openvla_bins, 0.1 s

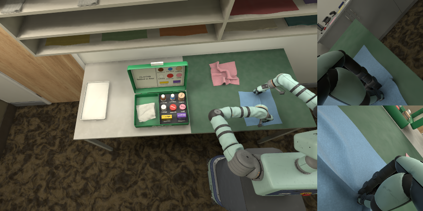R 748 -90 1283, 5 39 92, -100 5 3, 0, tips 12 29 104, 18 36 103, 4 39 102. L 749 112 1197, 10 39 92, -99 7 8, 0, tips 13 -26 104, 17 -37 104, 4 -36 104. Base. Camera 1209, -7 -39 -92

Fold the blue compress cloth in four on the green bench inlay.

127 126 125 128 128 128 0 128 128 128 128 128 128 128 128 128 128 127 125 128 128 128 0 128 128 128 128 128 128 128 128 128 128 128 128
